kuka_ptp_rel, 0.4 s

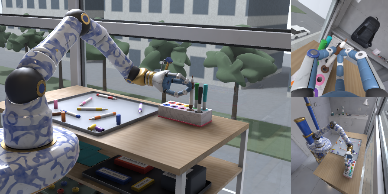R joints -29 55 -26 89 -77 68 -132, 647 -136 926, 30 -95 -7, -95 -31 1, 6, tips 0 -17 145, 5 6 143, -6 6 143. Torso joints 428. Base. Camera -383 -937 1222, 68 69 -25, 71 -70 2

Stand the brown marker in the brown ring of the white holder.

PTP_REL {A1 0.05, A2 1.01, A3 0.18, A4 -0.21, A5 0.10, A6 0.00, A7 0.79}
GRIP(5.5)
